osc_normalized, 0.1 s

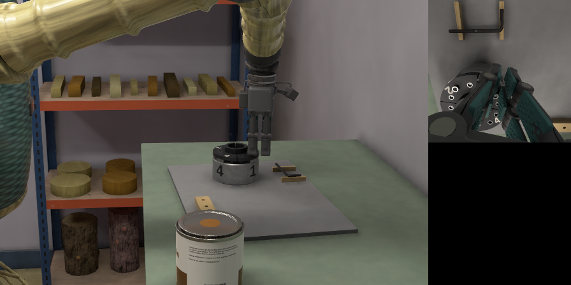R 698 35 97, 0 0 -100, -30 -95 0, 9. Base. Camera 300 -1291 517, 21 94 -29, 98 -21 2

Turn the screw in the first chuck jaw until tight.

[-0.017, -0.017, 0.000, 0.003, 0.000, -0.306, 0.90, 0.000, 0.000, 0.000]
